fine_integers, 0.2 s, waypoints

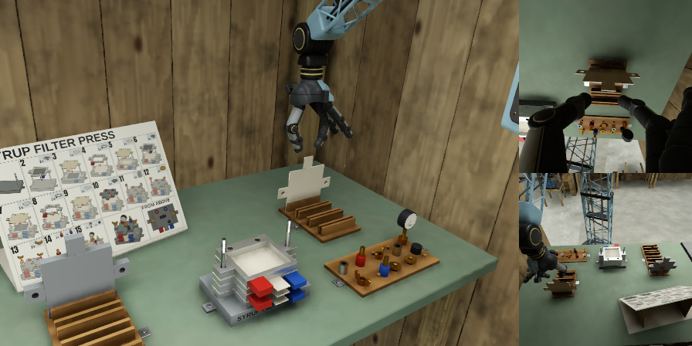R 913 194 1066, -9 -4 -99, 41 -91 0, 45, tips 0 -36 176, 30 125 157, 0 32 178, -30 124 157. Base. Camera -208 553 1481, 90 -18 -40, -17 -98 6
91301,19430,106624,30509,6492,-1544,4467,0,-3614,17605,3034,12486,15659,0,3183,17800,-3034,12449,15707,0,0,0

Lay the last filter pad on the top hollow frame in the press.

91974,19197,106597,30490,6501,-1541,4606,0,-3577,17639,3034,12449,15624,0,3383,17872,-3034,12439,15725,-12,3,1
